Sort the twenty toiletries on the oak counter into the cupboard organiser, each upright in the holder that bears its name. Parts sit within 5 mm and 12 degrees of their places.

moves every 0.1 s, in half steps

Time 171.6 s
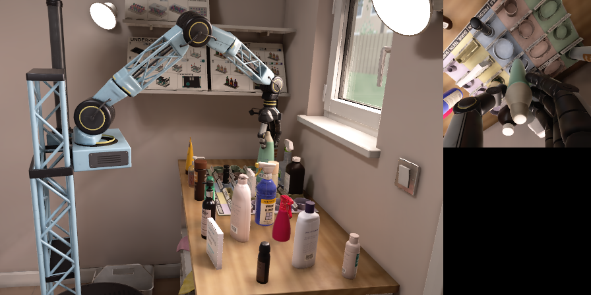C514 R554602670499600500555501583042t500469676i530524678m500535678r470524678e469479614

R500498500500502500500
R500490500500510500500
R500484500500518500500t500523492r500488496
R500484502500528500500i500489497m500485497e494494503
R500488502500536500500m500485496
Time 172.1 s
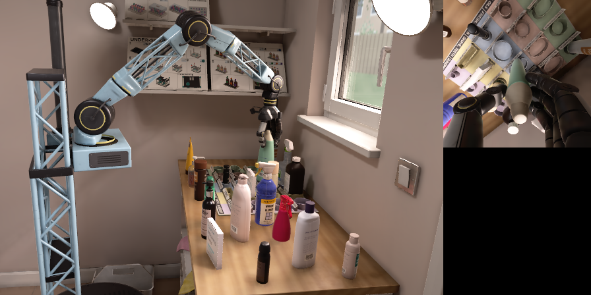C514 R554601670499600500566501575042t500469676i530524678m500535678r470524678e468478614

R500490502500538498500
R499490504500538498500
R499490504500538500500
R500494500500538500500
R500494500502538498500
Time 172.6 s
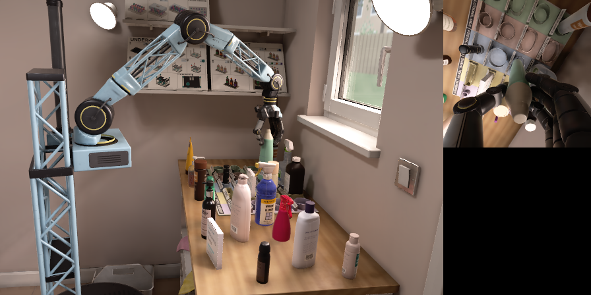C514 R555600670500600500588501547042t500469676i530524678m500534678r470524678e466477618

R498494502502536498500
R498492502500534500500
R500494502500532500500
R500494502500524498500
R498494502500514498500
